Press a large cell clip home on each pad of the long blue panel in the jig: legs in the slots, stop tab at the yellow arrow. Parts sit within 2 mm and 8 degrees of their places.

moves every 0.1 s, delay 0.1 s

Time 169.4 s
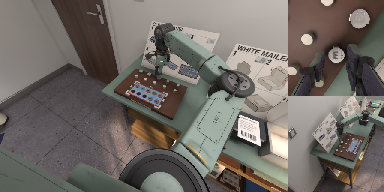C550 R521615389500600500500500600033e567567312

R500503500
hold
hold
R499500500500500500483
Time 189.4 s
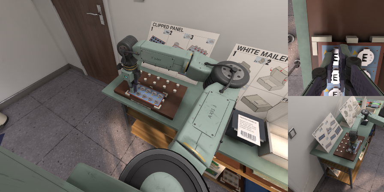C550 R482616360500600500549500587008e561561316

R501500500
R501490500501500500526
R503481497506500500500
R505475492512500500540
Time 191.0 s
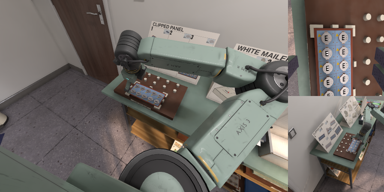C550 R488595352499591542549463579117e574549298

hold
hold
hold
hold
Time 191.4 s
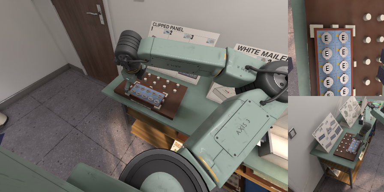C550 R488595352499591542549463579120e574549298

hold
hold
hold
hold
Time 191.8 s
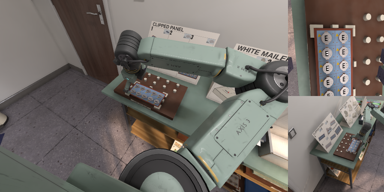C550 R488595352499591542549463579120e574549298

done
